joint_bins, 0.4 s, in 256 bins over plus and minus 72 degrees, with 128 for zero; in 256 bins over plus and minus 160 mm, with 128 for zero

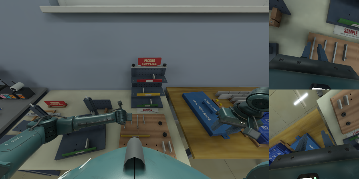R joints 20 100 -36 128 88 -72 -129, 299 -399 226, 0 -1 -100, 30 95 -1, 48. L joints 49 26 -87 96 21 -73 81, 470 72 46, 50 0 -87, 1 -100 0, 23. Torso joints 495. Base. Head 0 42. Camera 113 0 642, 74 0 -67, 0 -100 0

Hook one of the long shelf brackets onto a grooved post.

128 128 128 128 128 128 128 112 124 126 127 120 124 134 129 54 128 128 128 128 128 128
